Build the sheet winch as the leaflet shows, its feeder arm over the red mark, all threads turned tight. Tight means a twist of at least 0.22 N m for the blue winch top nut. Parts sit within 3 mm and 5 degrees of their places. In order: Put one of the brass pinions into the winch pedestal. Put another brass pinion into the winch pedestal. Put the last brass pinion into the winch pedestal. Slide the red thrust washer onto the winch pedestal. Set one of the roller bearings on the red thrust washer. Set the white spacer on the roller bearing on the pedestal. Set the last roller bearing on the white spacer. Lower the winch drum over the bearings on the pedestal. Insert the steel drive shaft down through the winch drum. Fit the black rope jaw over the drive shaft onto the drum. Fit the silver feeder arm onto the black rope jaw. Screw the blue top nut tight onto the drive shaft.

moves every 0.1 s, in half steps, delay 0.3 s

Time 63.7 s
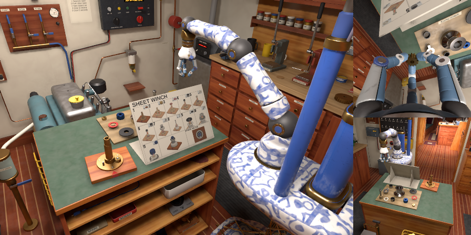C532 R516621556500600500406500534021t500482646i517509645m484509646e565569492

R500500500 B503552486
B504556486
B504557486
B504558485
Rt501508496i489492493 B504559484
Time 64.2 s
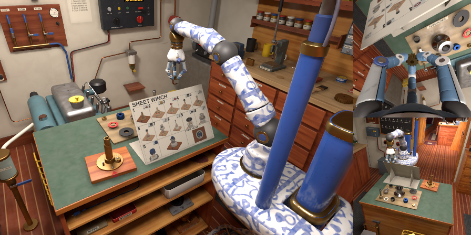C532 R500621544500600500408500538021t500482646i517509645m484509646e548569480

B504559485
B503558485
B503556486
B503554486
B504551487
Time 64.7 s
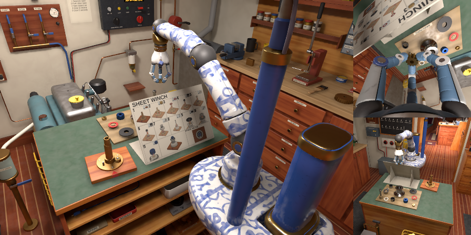C532 R481621533500600500410500543022t500481646i517508645m484509646e526569465

Ri489494494 B503548488
B503543489
B502537490
B502532492
B501526494
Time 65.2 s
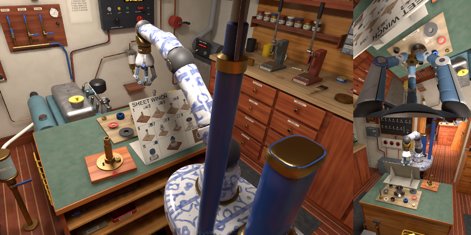C532 R464621523500600500412500548022t500481646i517509645m484509646e505569453

B501520495
B501514496
B501507498
B500503499
B499504499
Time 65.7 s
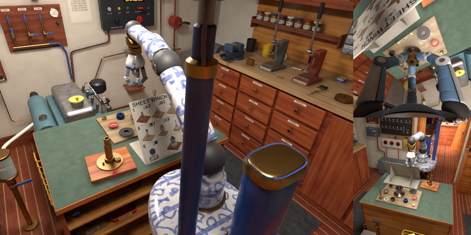C532 R455621518500600500413500550022t500481646i517509645m484509646e493569447

B497509497
B496515496
B495520495
B494525493
B492529492
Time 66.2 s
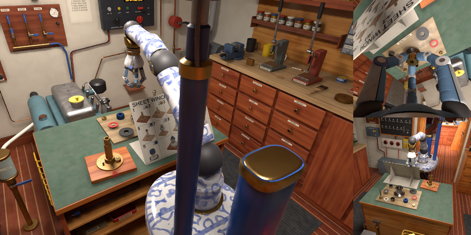C532 R454621517500600500414500550022t500481646i517509645m484509646e491569445

B491532491
B490536490
B490539489
B489543488
B489545488
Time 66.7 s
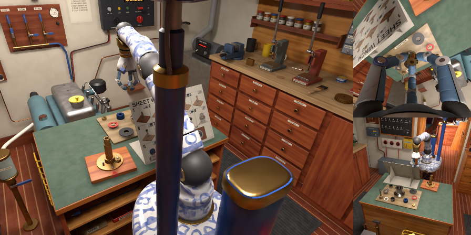C532 R447621508500600500415500553022t500481646i517509645m484509646e483569436

B488547487
Rt501509496i490494495m511493494 B487548487
B487549486
B487550486
B487550486
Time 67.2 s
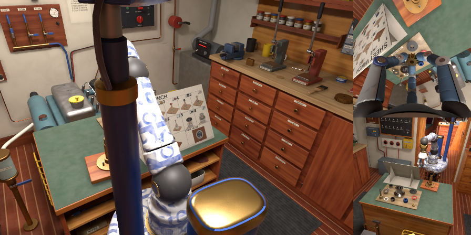C532 R435621495500600500417500556022t500481646i517509645m484509646e469569422

B487550486
B488549486
B488547487
B488545488
B489543488
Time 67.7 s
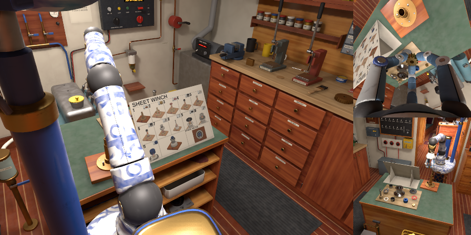C532 R422621481500600500420500561021t500481646i517509645m484509646e452569407

B490540489
B490537489
B491533491
B492529492
B494525493
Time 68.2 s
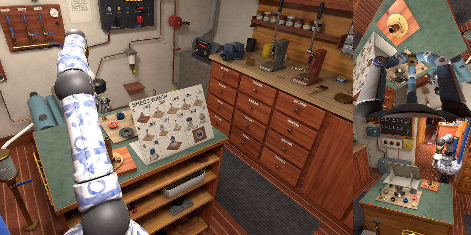C532 R411621471500600500423500564021t500481646i517509645m484509646e436569394

B495521494
B496516496
B497511497
B498506498
B499503498
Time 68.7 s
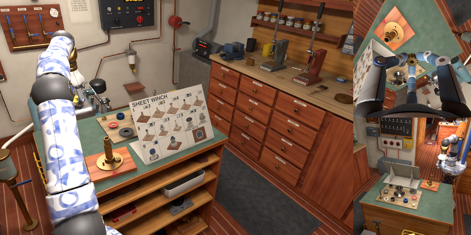C532 R403621464500600500425500566021t500481646i517509645m484509646e426569386

B499504496
B499509491
B499516485
B499521479
B498526474
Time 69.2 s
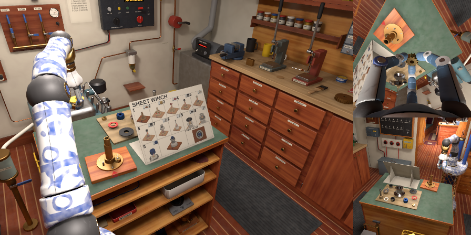C532 R402621462500600500426500567021t500481646i517509645m484509646e423569384

B497530470
B497535465
B497539461
B497543458
B497546455
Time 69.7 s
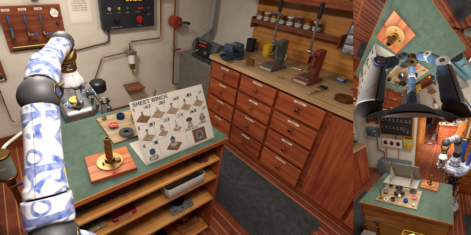C532 R403621461500600500432500573021t500481646i517509645m484509646e418569382

B497549452
B497551449
B497553448
B497554447
B496554447
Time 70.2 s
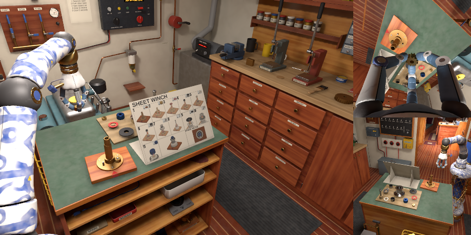C532 R405621459500600500445500583021t500481646i517509645m484509646e408569378

B496554446
B497554446
B497553447
B497553449
B499553447
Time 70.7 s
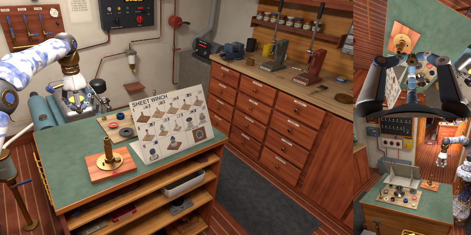C532 R408621456500600500462500592021t500481646i517509645m484509646e395569376

B497549453
B495542459
R503512497 B497538462
B498535464
B497531469
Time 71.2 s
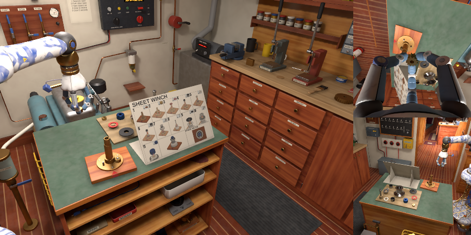C532 R408620453500600501479499598021t500481646i517509645m484509646e380563371

B497527473
R499504494 B498523478
B498518485
B497513491
B496508497
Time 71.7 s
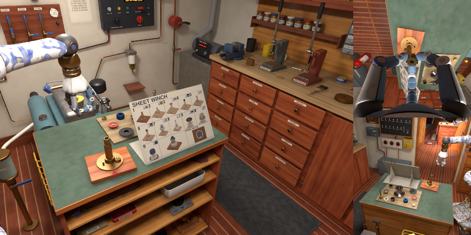C532 R411621451500600500491500600021t500481646i517509645m484509646e371562372

B497506500
B501509500
B506516495
R487506506 B511525490
B516534487
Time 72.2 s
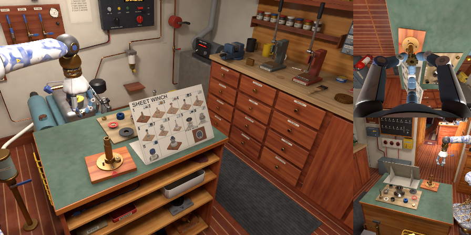C532 R411620449500600501494499600021t500481646i517509645m484509646e368563373

B519541485
B522548482
B525554479
B527558478
B528562477
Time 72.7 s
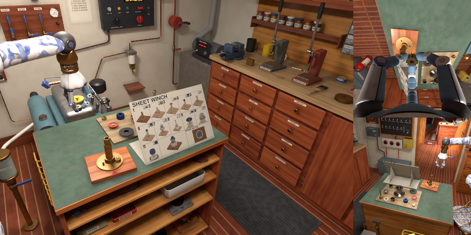C532 R405621461500600500497500600021t500481646i517509645m484509646e360564385

B528565477
B529566476
B530566475
B531564474
B531562474
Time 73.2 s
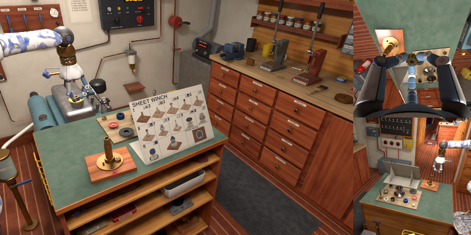C532 R396622481500600500505500600021t500481646i517509645m484509646e345563408

B529558476
B526554478
B523548481
B520543483
B516535486
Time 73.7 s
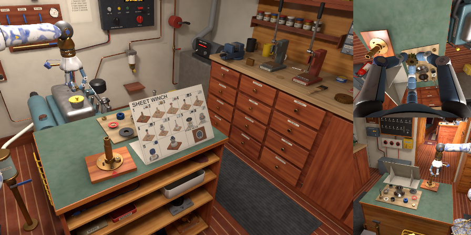C532 R387621505500600500514500599021t500481646i517509645m484509646e330562436

B512527490
B508519493
Rt501510496m510494495 B504510496
hold
R497500491
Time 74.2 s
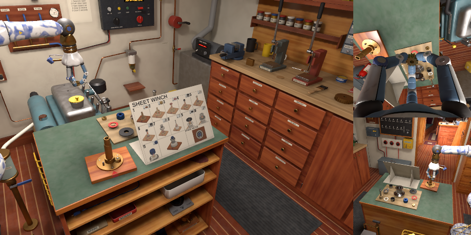C532 R383621519500600500519500598021t500481646i517509645m484509646e323562454

hold
hold
hold
hold
hold
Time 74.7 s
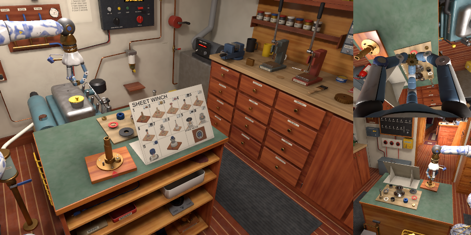C532 R383621519500600500520500598021t500482646i517509645m484509646e322562455

B506502500
B514505499
B523509499
B529512499
B533513499
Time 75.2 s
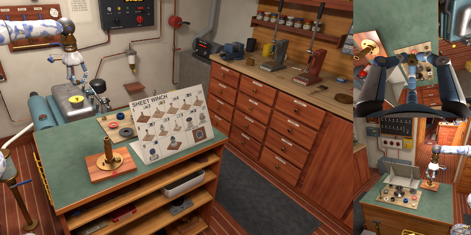C532 R383621520500600500520500598021t500482646i517509645m484509646e322562456

B532512499
B529511499
B522508499
B513505499
hold
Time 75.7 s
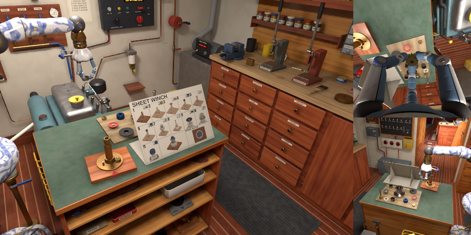C532 R389621535500600500520500598021t500482646i517509645m484509646e328562471

hold
hold
hold
hold
hold
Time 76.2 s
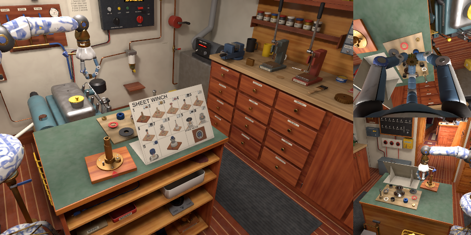C532 R392621540500600500520500598021t500482646i517509645m484509646e330562477

R498506487
R503514478499502497500
R510526463497506497500
R517536449497508497500
R524548432495512496500
R530558419493514496500
